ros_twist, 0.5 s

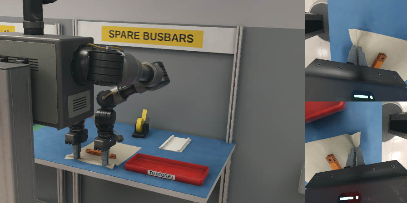R 374 -73 893, 0 0 -100, -100 1 0, 5. L 373 78 893, 0 0 -100, 100 -1 0, 6. Base. Camera -820 -798 1514, 89 38 -23, 40 -92 4

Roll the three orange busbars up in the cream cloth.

right_twist: {linear: {x: 0.013, y: 0.000, z: 0.000}, angular: {x: 0.00, y: 0.00, z: 0.00}}
right_gripper: {position: 0.000}
left_twist: {linear: {x: 0.012, y: -0.001, z: 0.001}, angular: {x: 0.00, y: 0.00, z: 0.00}}
left_gripper: {position: 0.000}
cmd_vel: {linear: {x: 0.000, y: 0.000}, angular: {z: 0.000}}
